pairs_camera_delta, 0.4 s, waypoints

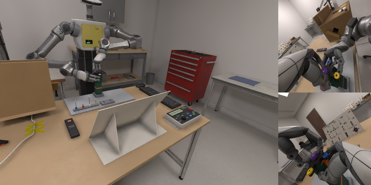R -339 -123 1100, 73 11 68, 60 39 -70, 39, tips 14 22 134, 26 77 136, 7 77 135, -11 47 60. L -332 -165 1086, -8 90 43, 20 -41 89, 11, tips 17 -32 122, 18 -70 123, 7 -47 77, -11 -43 68. Base. Camera 557, 10 -90 -42

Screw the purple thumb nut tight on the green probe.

R: position x=+0 y=+0 z=-1 grip=-15 thumb thumb_x=+2 thumb_y=+31 thumb_z=-9 index index_x=-3 index_y=-16 index_z=-4 middle middle_x=-1 middle_y=-15 middle_z=-5 ring ring_x=+0 ring_y=+0 ring_z=+0 | L: position x=+1 y=+0 z=-2 rotation rx=-4.2 ry=+36.7 rz=+18.0 grip=-11 thumb thumb_x=+1 thumb_y=-9 thumb_z=-2 index index_x=+2 index_y=+11 index_z=-4 middle middle_x=+0 middle_y=+0 middle_z=-5 ring ring_x=+0 ring_y=-1 ring_z=-5 | base forward=+0 left=+0 turn_left=+0.0
